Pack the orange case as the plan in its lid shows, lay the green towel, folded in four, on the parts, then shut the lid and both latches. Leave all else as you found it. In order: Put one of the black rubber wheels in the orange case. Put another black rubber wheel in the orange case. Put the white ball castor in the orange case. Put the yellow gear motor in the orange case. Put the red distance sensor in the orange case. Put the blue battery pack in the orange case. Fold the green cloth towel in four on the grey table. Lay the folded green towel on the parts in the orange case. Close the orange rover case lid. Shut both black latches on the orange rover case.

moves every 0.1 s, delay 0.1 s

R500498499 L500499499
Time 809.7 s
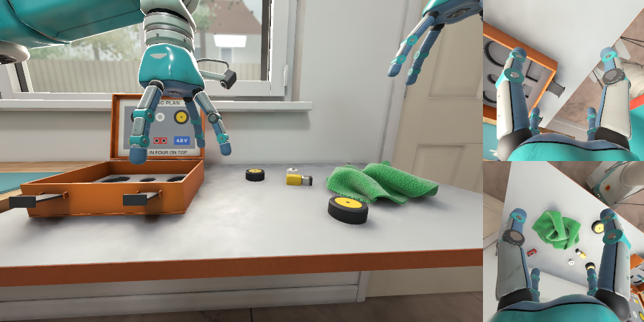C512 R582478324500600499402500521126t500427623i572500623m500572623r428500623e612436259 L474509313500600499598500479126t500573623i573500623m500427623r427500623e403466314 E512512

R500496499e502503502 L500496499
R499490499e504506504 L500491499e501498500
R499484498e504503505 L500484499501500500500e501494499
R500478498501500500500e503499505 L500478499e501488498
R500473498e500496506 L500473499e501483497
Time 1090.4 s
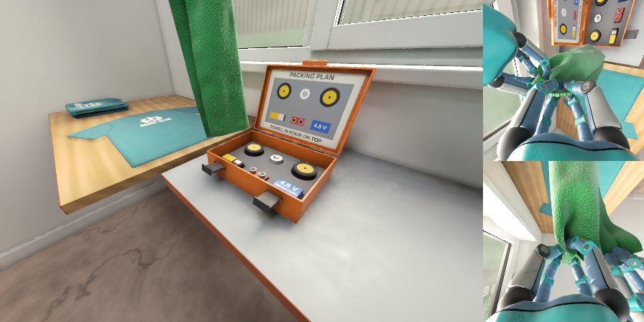C533 R484460370454576545412456484000t500496623i513500624m500510623r494500624e554440294 L472458358547582534514532406008t500510623i508500623m500488625r492500623e409457297 E500533

hold
hold
hold
hold
R500508505499501499500 L502504501
R500516508 L504512502
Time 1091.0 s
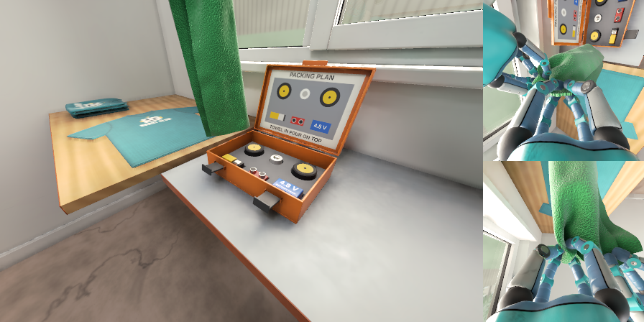C533 R484460370454576545412456484000t500496623i513500624m500510623r494500624e554440294 L472458358547581534514532406008t500510623i508500623m500488625r492500623e409457297 E500533

R504522505498500498500 L509517498
R512521498498500498500 L515516491
R520518489497500498500 L522513482
R526516483497500498500 L526511477501501500500
R529515479497500497500 L528510474e508513503
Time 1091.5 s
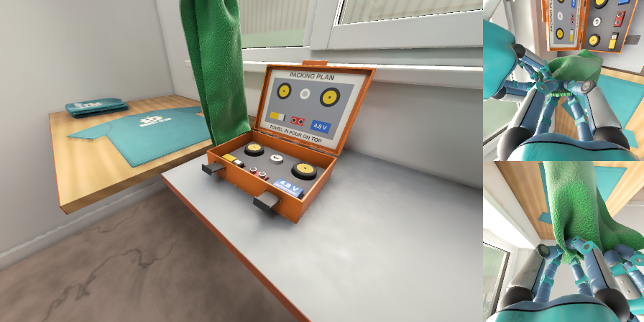C533 R489470368455580540411458484000t500496623i513500624m500510623r494500624e560444296 L480468354546582535514532406008t500510623i508500623m500488625r492500623e409463298 E500533

R530514478496500497500 L529510473501501500500e509512503
R531514477496500497500 L530509472
R531513477496500497500e537500494 L530509472
R531514477495499497500e534500493 L530510472
R530515478495499497500 L529511473500501500500
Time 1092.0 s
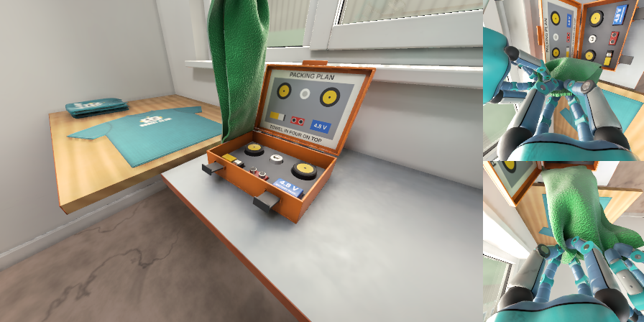C533 R504476355458584534409461485000t500496623i513500624m500509623r494500624e582445295 L494474342545582536514533407008t500510623i508500623m500488625r492500623e414468299 E500533

R528516479495499497500 L528512475
R527517480495500497500 L526512476501501500500
R526517481495500496500 L525513477501501500500
R525517482495499496500 L525514478
R525518482495499497500 L525515478500501500500
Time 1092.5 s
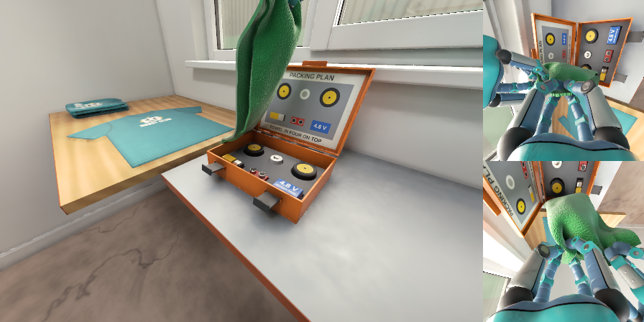C533 R518485344461589525408464486000t500496623i513500624m500509623r494500624e598447291 L508483330544582536514533407008t500510623i508500623m500488625r492500623e421471300 E500533

R524518483495499497500 L523515479
R521516484495499497500 L521513481501501500500
R518514486495499497500 L518512483
R517514488496499497500e511501493 L516511484500501500500e514508499
R516514488496500497500 L516511485
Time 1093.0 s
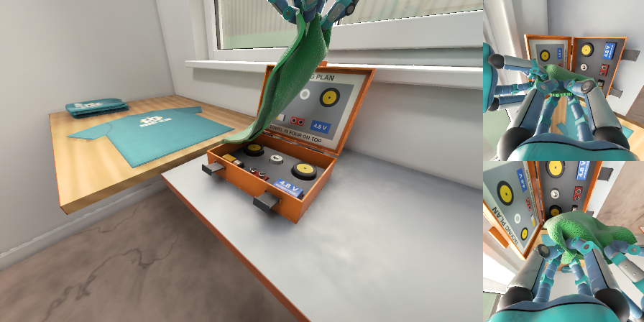C533 R529493335465592516407467486000t500496623i513500625m500509623r494500624e608451286 L519491322543582536513534407008t500510623i508500623m500488625r492500623e429475301 E500533

R516513488496500497500 L516511485
R516513488496499497500 L515511485501501500500
R516514488497499497500 L515511485
R515514488497500498500 L515511486
R514512489498500498500 L514511486
